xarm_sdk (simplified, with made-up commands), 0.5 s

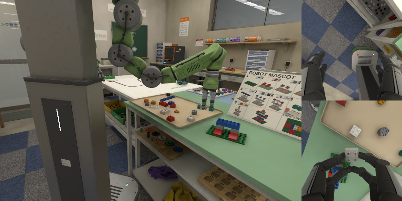R 178 -574 107, 1 1 -100, 99 -13 1, 25, tips 18 -20 146, 18 21 146, -18 5 140, -18 -5 141. L 397 230 157, 0 0 -100, 0 -100 0, 126, tips 18 74 147, 18 -74 147, -18 -74 147, -18 74 147. Base. Camera -630 -495 369, 92 25 -30, 27 -96 1
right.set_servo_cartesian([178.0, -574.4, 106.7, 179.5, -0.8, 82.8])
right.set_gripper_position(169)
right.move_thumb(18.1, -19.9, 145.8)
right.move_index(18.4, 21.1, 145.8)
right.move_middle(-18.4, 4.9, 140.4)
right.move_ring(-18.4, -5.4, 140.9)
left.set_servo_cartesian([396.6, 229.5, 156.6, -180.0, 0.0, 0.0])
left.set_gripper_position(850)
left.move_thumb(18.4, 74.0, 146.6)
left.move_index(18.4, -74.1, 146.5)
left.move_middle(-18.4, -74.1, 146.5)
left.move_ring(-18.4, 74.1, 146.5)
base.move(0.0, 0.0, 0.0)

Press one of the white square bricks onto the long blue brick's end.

right.set_servo_cartesian([113.1, -643.1, 117.0, 179.7, -0.3, 70.6])
right.set_gripper_position(69)
right.move_thumb(18.2, 4.6, 134.8)
right.move_index(18.4, -14.0, 128.8)
right.move_middle(-18.4, -11.9, 131.0)
right.move_ring(-18.4, 12.1, 131.3)
left.set_servo_cartesian([396.4, 229.2, 156.7, -179.9, 0.0, 0.0])
